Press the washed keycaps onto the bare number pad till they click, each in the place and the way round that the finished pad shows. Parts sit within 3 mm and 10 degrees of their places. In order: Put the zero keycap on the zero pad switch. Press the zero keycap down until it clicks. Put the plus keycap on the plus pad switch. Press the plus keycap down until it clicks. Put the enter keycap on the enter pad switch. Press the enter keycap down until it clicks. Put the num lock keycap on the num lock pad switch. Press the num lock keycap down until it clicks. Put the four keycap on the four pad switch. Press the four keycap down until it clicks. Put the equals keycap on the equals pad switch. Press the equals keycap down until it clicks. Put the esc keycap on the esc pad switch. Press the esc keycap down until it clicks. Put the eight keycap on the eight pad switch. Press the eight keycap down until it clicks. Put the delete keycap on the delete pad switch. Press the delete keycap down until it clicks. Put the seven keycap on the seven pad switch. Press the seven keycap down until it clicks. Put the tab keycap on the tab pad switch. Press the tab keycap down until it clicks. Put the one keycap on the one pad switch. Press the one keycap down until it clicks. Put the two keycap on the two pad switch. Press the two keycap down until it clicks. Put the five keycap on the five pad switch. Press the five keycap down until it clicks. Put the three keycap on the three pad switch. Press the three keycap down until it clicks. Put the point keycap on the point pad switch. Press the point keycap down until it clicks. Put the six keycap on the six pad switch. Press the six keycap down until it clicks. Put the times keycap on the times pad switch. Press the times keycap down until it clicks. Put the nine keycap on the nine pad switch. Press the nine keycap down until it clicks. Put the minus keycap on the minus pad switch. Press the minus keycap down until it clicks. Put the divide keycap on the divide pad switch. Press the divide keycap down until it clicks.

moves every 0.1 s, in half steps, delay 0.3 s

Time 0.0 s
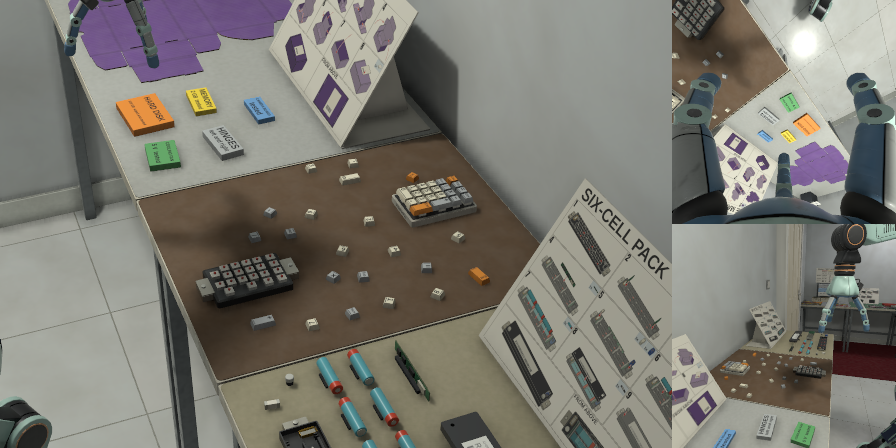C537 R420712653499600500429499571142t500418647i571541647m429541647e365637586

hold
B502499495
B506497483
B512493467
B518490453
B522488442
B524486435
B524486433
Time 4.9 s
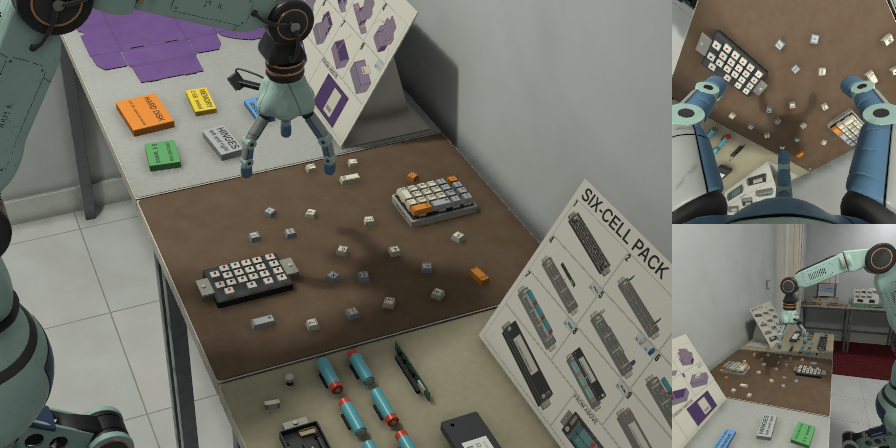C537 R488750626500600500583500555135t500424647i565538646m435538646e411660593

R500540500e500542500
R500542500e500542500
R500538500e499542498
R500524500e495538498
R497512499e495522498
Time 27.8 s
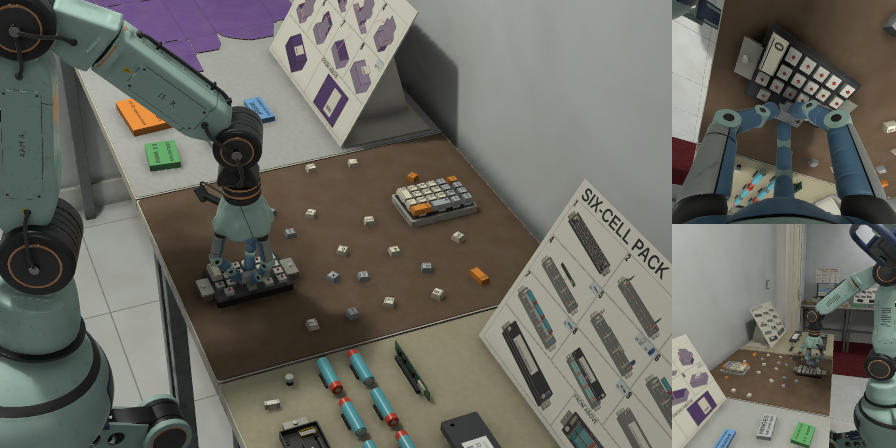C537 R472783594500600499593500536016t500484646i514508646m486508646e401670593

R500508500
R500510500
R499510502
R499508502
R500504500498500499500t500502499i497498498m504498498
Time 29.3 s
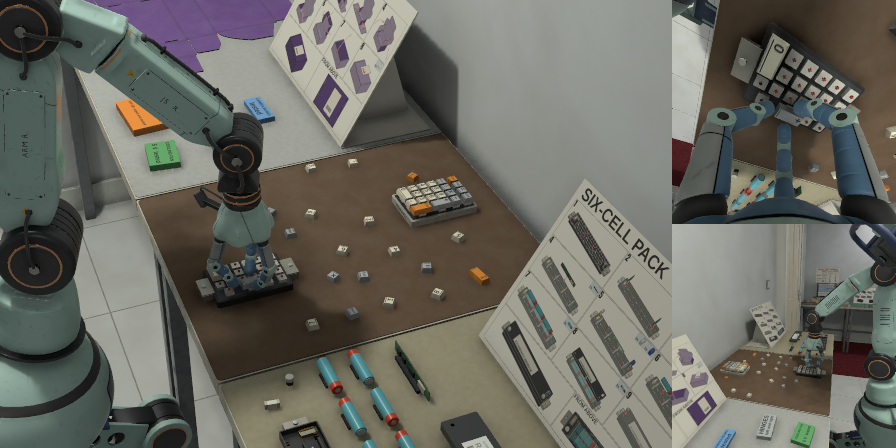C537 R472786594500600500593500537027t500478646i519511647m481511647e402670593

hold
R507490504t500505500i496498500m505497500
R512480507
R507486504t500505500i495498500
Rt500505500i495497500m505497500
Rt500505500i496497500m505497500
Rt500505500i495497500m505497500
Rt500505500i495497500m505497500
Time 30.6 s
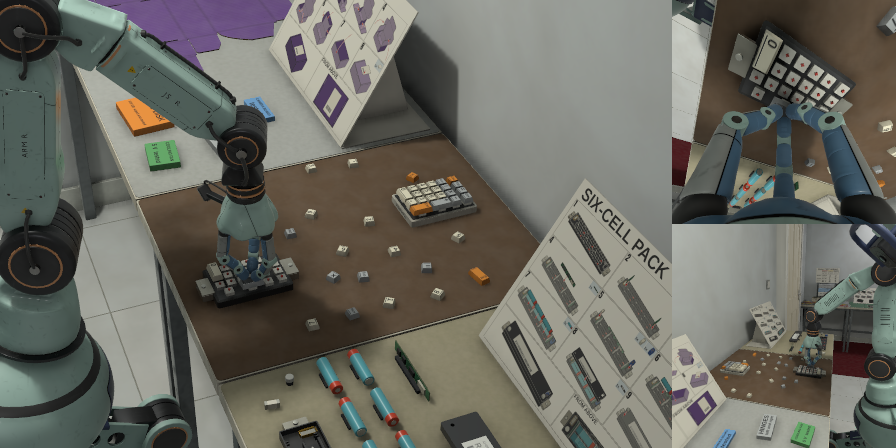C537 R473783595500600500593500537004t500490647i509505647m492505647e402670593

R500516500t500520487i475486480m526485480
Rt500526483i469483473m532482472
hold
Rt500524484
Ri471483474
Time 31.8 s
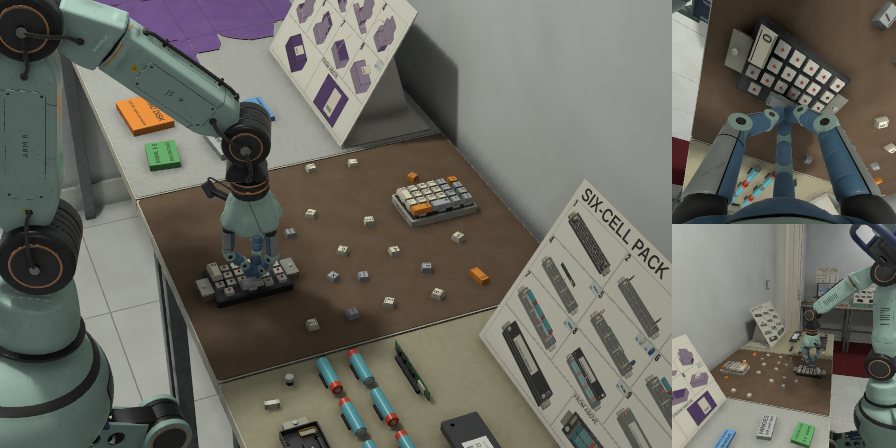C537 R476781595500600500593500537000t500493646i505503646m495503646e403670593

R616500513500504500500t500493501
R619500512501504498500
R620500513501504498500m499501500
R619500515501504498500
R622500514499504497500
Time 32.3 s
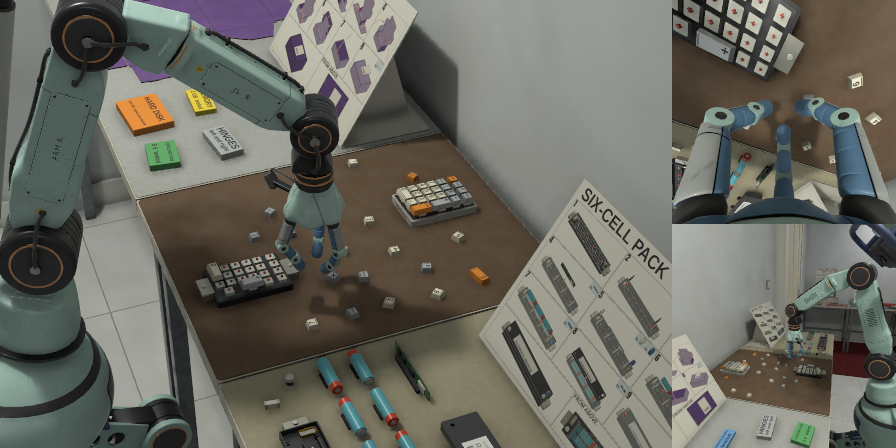C537 R502780598499600500594501534030t500477646i520511646m480511647e423674594

R622500514500504496500
R620500513502504496500
R620500513501504498500
R618502514499504497500
R607508513500504496500
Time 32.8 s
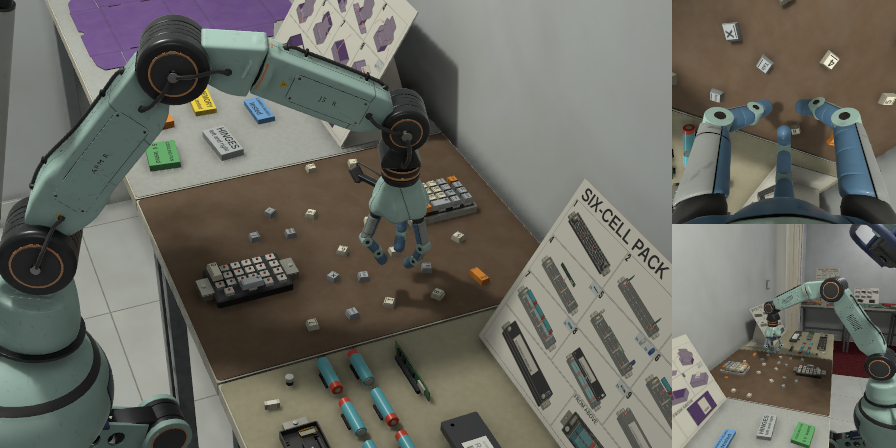C537 R535780602500600500595500530032t500476646i521512646m479512647e450688596

R587512511
R562512507501502498500
R540512506
R519508503
R506502501
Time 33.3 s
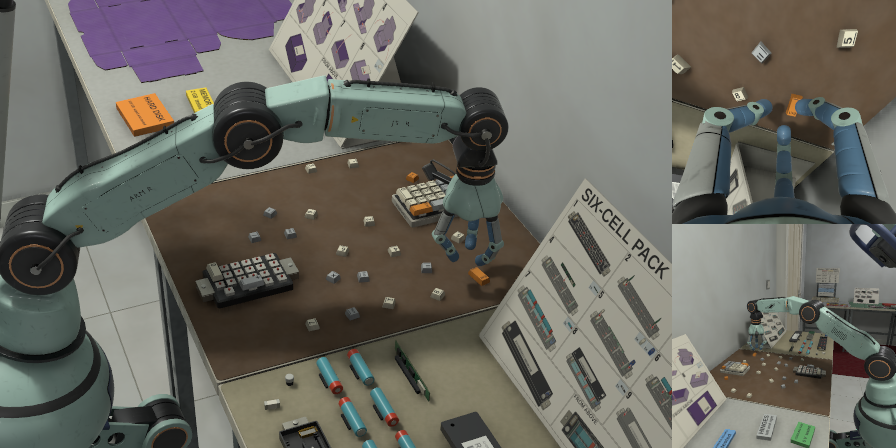C537 R563782605500600500596500527032t500476646i521512646m479512647e475716596

hold
hold
R499500502500486500500
R499500502500468500500
R498500504500448500500
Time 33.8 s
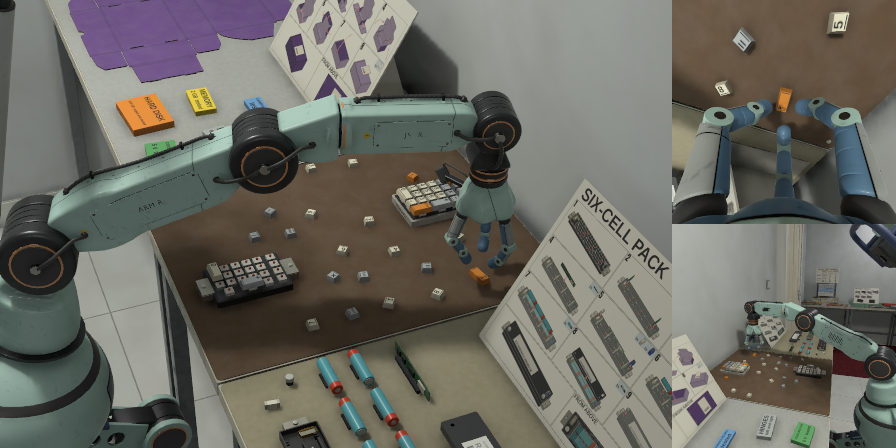C537 R567783606501600500596499527032t500476646i521512646m479512647e480727596

R497500505499430502500
R497500505499424502500
R497500505499428502500
R496500503500446500500
R497500501500466500500
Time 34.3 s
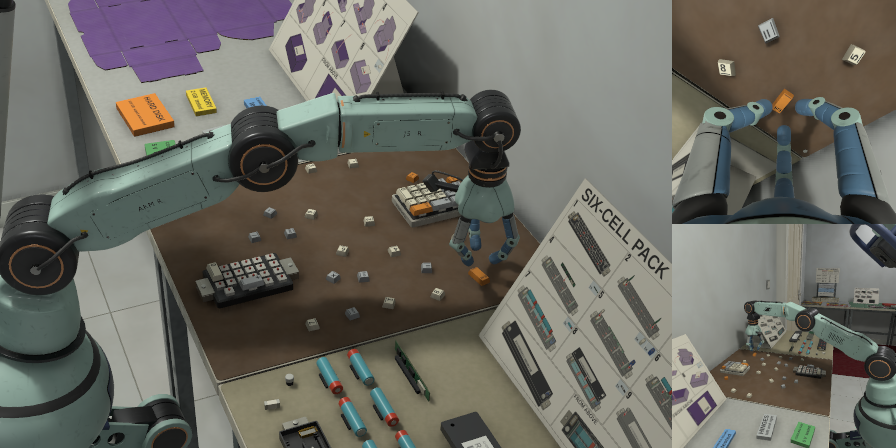C537 R566783607500600500575500566032t500476646i521512646m479512647e480726596

R500500500500482500500
hold
hold
hold
R500510500
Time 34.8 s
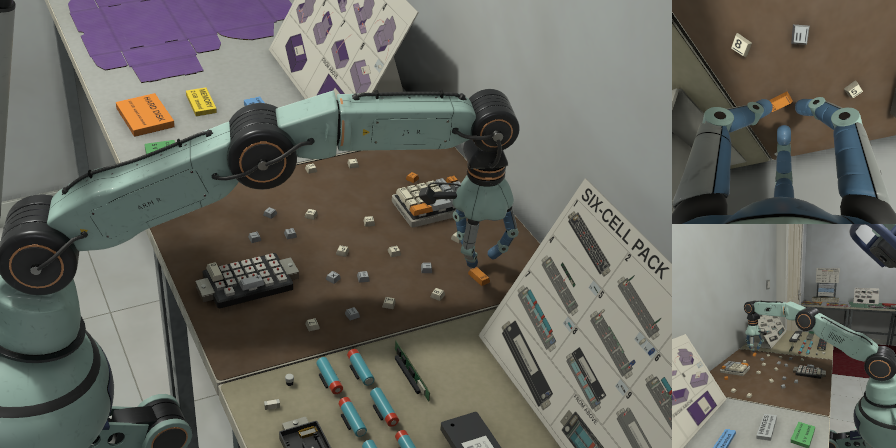C537 R566783607500600500545500589032t500476646i521512646m479512647e479725597

R498524499500502500500
R498532499
R500532500500502500500
R500526500
R500520500
R500512500t500503499i496498498m505497498
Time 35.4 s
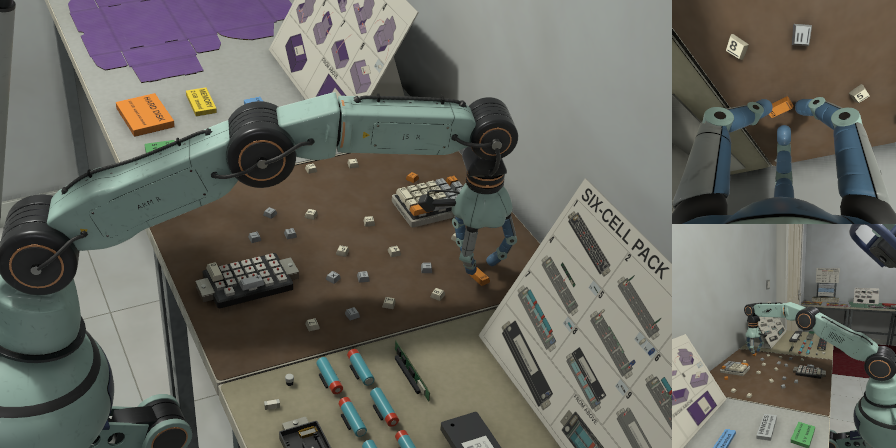C537 R566787607500600500546500589032t500476646i521512646m479512647e479725597

Rt500504500i496498500m504498500
Rt500504500m504498500
R500500500t500503501i498499501m502499501
Rt500504500i497498500m503498500
Rt500505500i496498500m504498500
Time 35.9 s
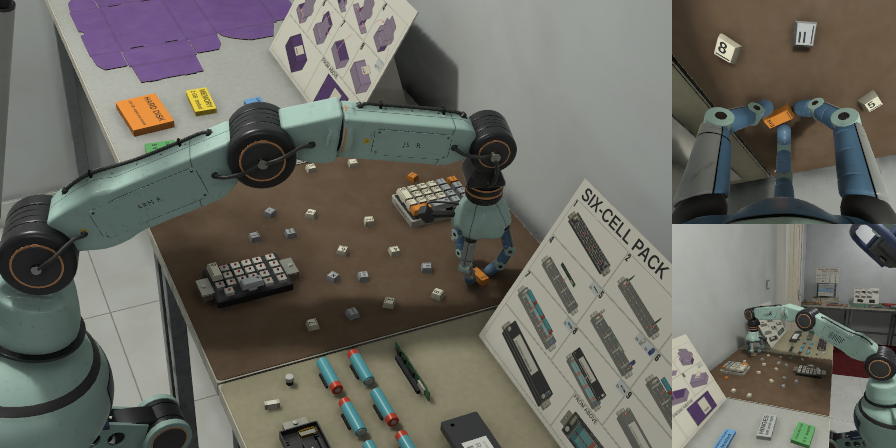C537 R566792607500600500547500588026t500478646i518510645m482510646e479725597

Rt500505500i496498500m504497500
Rt500505500i496498500m504498500
Rt500499500i496498500m499500500
Rt500503498i497498498m504497497
Rt500505497i495497497m507495496
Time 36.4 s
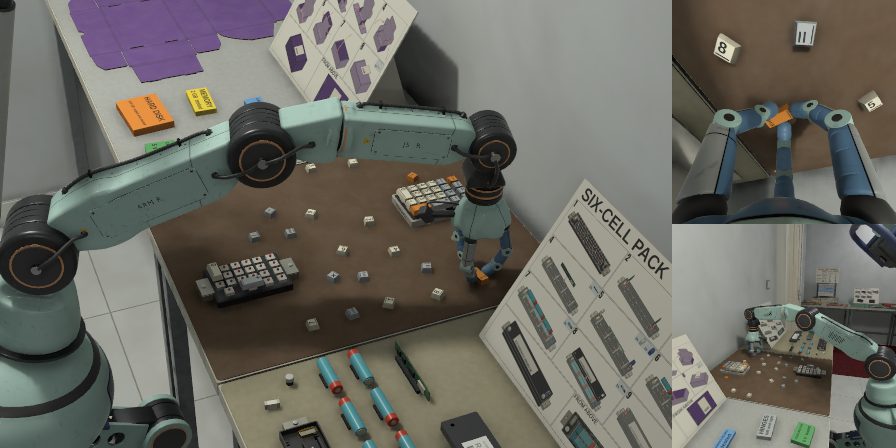C537 R566792607500600500547500588017t500484647i514508646m486509647e479725597

Rt500505498i497498498m505497498
hold
hold
R500488500m504497498
R497474501
R483460498500494500500
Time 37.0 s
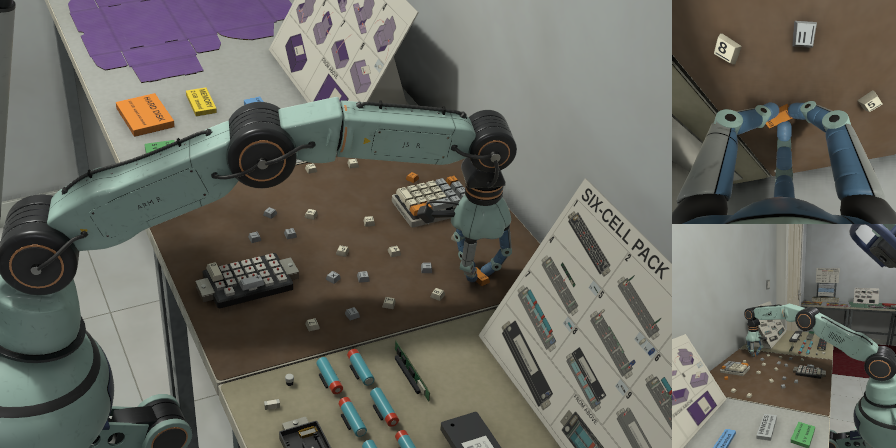C537 R566792607500600500547500588014t500485646i513507646m487508647e479725597

R464454494500486500500
R441456491500476500500
R418468487499468502500
R399484484499462502500m505496497
R389494483499458502500i496498498m505495497
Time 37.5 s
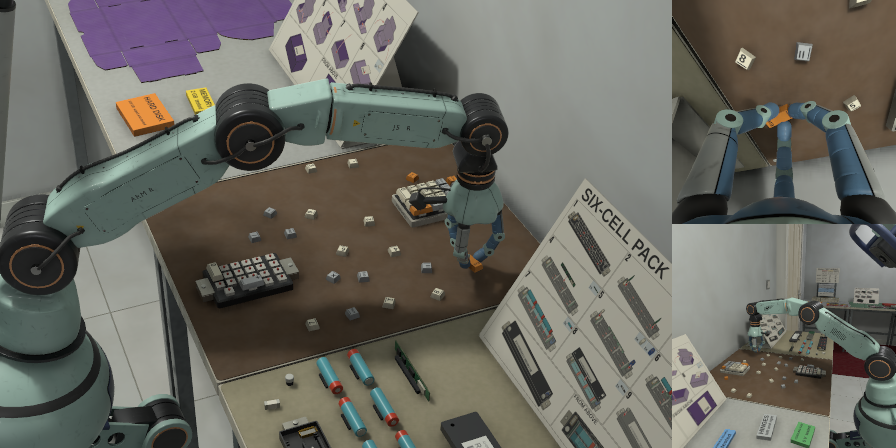C537 R560783606500600500540500592014t500485646i513507646m487508647e475717597

R384500483499456502500
R383500482499454502500t500505498
R384500483499456502500
R384500483499456502500
R383500482498456504500
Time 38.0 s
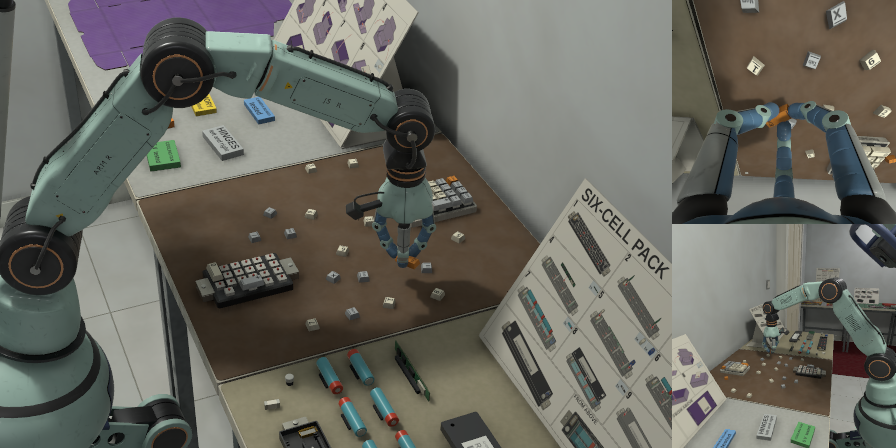C537 R531780602501600500502500600014t500484647i512507646m487508646e452690596

R384500483498456504500
R387500482500456504500
R385500481501456503500
R385500481499456502500
R384502483498456504500
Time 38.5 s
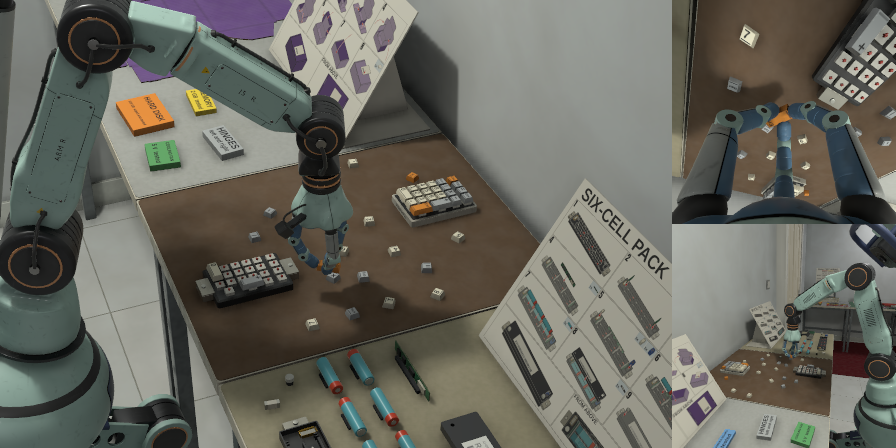C537 R499780597501600500461501592014t500485647i512507646m487508646e425675594

R399506484498460504500
R418510487499468502500
R443514492499478502500
R464512494501486503500
R483508498501492503500
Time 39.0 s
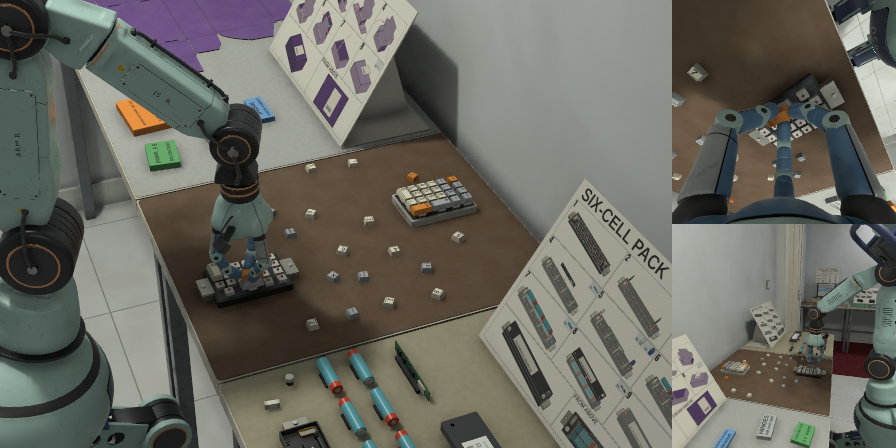C537 R469781592501600500428501569014t500485647i512507646m487508646e399670593

R496502500499498502500
hold
hold
R499504497
R500508496
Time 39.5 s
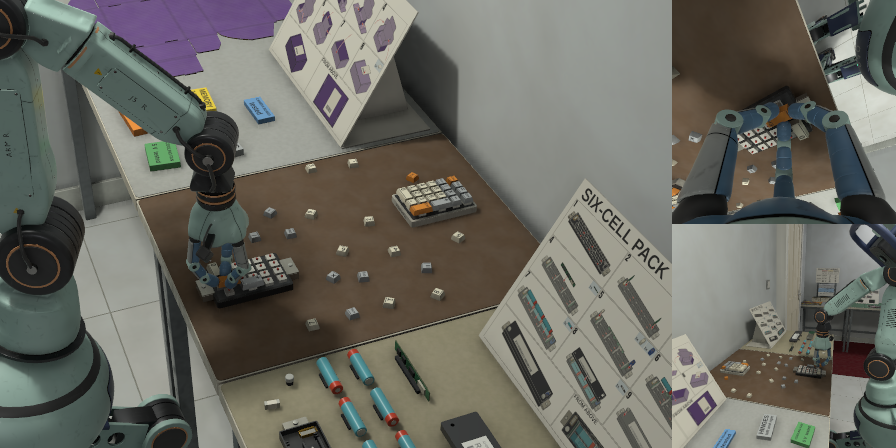C537 R462783591500600500422500562014t500485647i512507646m487508646e391670593

R500510496
R501512498500498500500
R500508500
Rt500504498i498498498m504497498
R500500500t500501500i499499500m501499500
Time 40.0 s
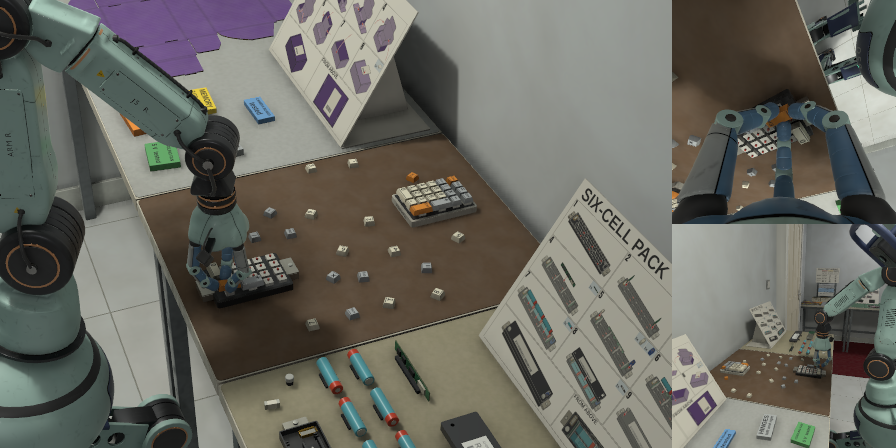C537 R462785590500600500422500562014t500485647i512507646m487508646e393670593

Rt500499500i501501500m499501500
Rt500497500i503502500m497501500
Rt500495500i504503500m496502500
Rt500494499i506503500m494503499
Rt500496500m496502500
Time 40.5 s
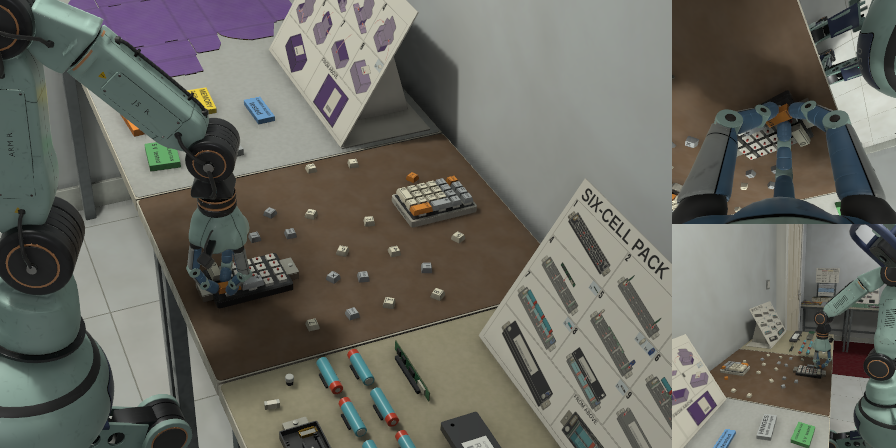C537 R463786590500600500421500561016t500484647i513508646m486509647e394670593

hold
hold
hold
R508490502t500505500i496498500m504498500
R515482506
R511486504t500505500m504498500
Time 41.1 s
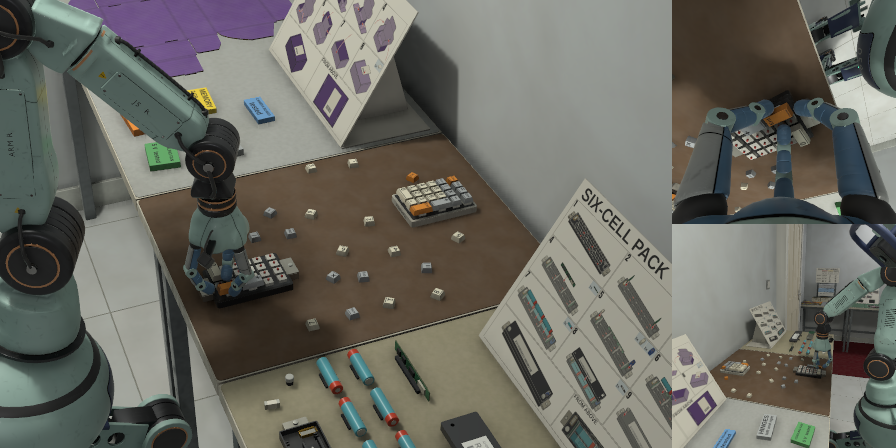C537 R463786590500600500421500561029t500478647i519511646m480511646e393670593

Rt500505500i496498500m504497500
Rt500505500i496498500m504498500
Rt500505500m504497500
Rt500505500i496498500m505498500
Rt500505500i496498500m505497500
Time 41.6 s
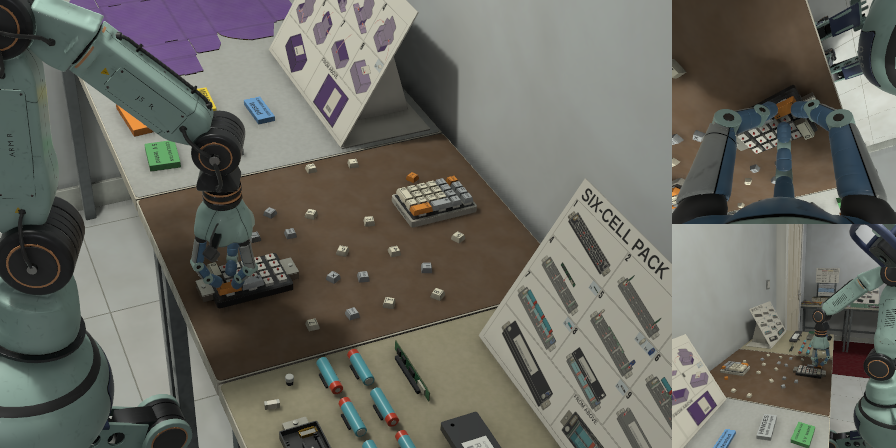C537 R465783591500600500421500561019t500484647i515509646m484509647e394670593

Rt500505500i496498500m505497500
R500502500t500505500i496497500m505497500
R500506500t500505500i496497500m505497500
R500510500i496497500m505497499
R500512500t500503499i495497500
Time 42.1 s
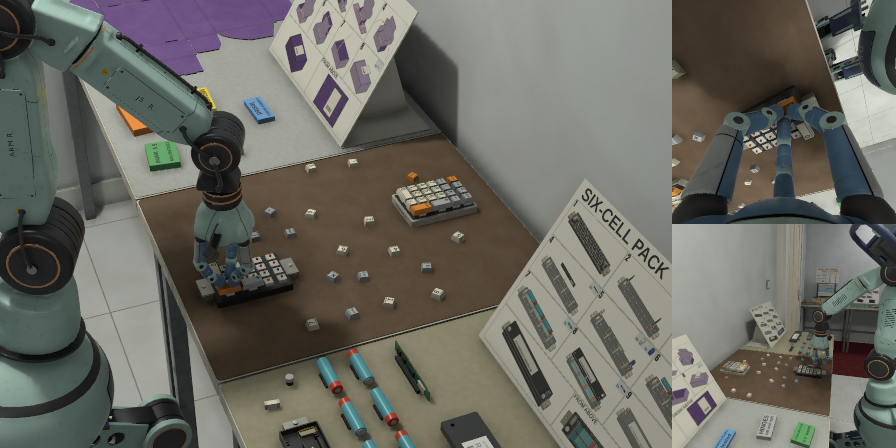C537 R465783591500600500421500561004t500491647i510506646m491505647e394670593

R500516500t500508496i491495495m510494494
R500518500t500518489i480488485m521487484
Rt500526482i470483474m531482473
Rt500526482i470482473m531481472
hold
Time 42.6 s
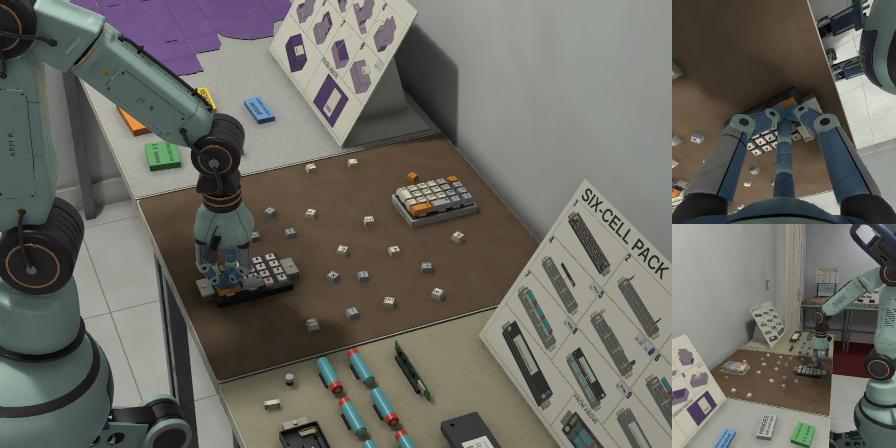C537 R465784591500600500421500561000t500494648i507504648m493504648e395670593

R497512501
R497500501
R500488500i471483475m530481474
R514478496500504500500t500516489i480488483m521487483
R532476492500510500500t500497497i498498495m502498495
R556484489500516500500t500484500i512506500m488506500
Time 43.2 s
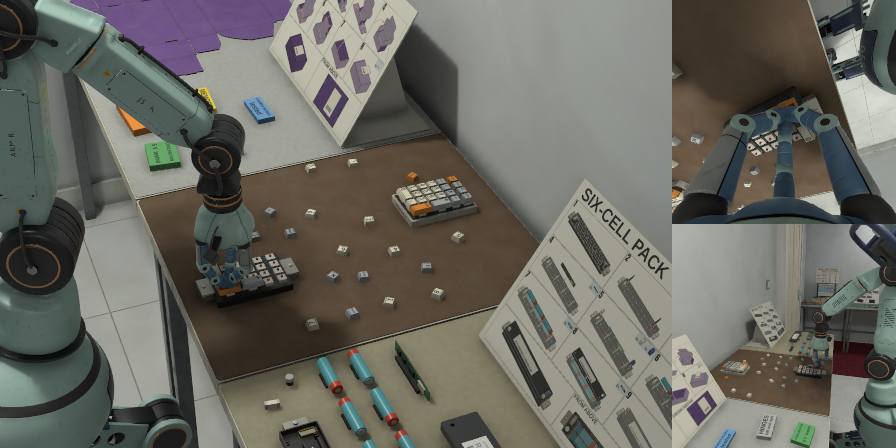C537 R465784591500600500421500561000t500495646i506504646m495504646e395670593

R577494485500518500500i513507501m486507500
R594500483500522500500t500487502m488507502
R605500479500528500500
R607500479498528499500t500498500
R607502479499526497500
